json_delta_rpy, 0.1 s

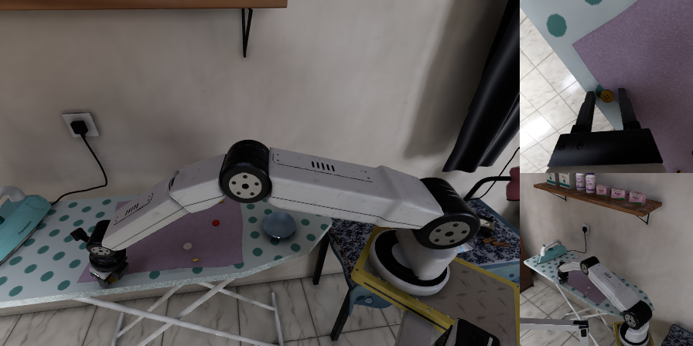R 675 357 876, 35 11 -93, 29 -96 0, 34. Camera 163 411 1461, 49 -64 -60, -80 -61 0

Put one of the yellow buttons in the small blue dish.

{"arm": {"rotation": {"roll": -0.1, "pitch": 0.2, "yaw": 0.0}, "grip": 0.46}}
